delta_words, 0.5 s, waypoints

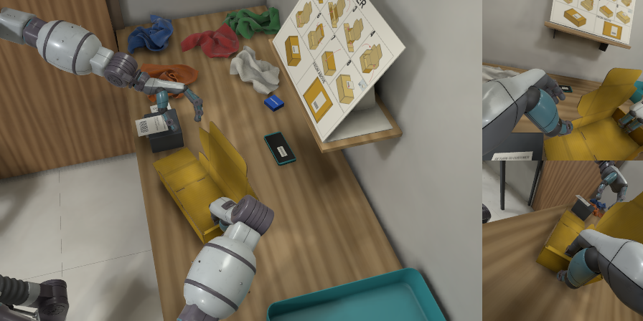R -52 1214 714, 0 100 0, -51 0 86, 3, tips 20 45 152, 29 68 154, 5 70 154. L -178 1081 1033, 39 69 -61, -89 10 -45, 57, tips 22 -19 153, 30 -96 155, 6 -96 154. Base. Camera 1239, 0 78 63, 100 0 0

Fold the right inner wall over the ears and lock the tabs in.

R right 20 near 60 cw 6 close 3t505530487i500481492m501491496 L right 30 down 10 near 50 tipaway 3 cw 6 tipleft 1 open 1t500500500i500500500m500500500 B500500500
